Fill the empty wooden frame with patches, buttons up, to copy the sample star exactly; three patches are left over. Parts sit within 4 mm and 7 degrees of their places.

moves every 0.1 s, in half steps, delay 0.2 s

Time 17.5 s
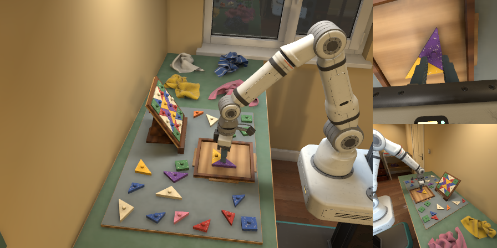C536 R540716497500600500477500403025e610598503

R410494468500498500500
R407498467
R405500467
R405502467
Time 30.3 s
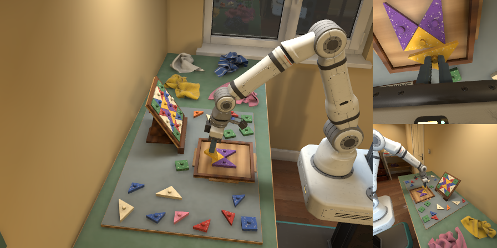C536 R532711502488599502479500402011e613597505

R553522508500512498500
R531522506500508500500
R514512503
hold
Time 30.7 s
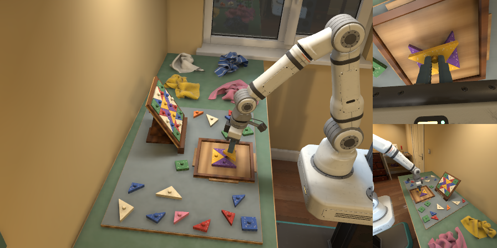C536 R549714505488599504467500406011e623593505

hold
hold
R502512498
R504524499
R502526500
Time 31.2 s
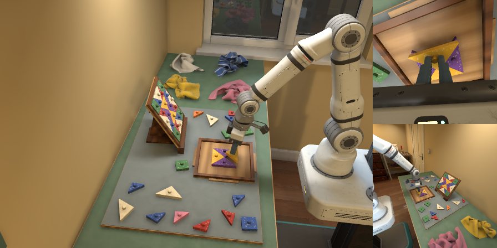C536 R550715505488599504466500406011e624593505

R498522502
R498518502
R498512500
R498504500
